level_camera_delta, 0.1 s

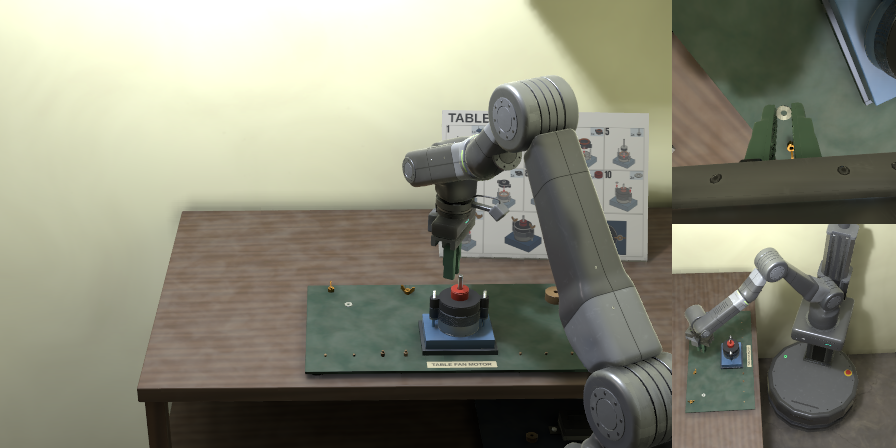R 209 1030 1803, 0 100 1, -43 0 -90, 13. Camera 1965, 0 46 89, 100 0 0

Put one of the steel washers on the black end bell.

R513470462499500500496
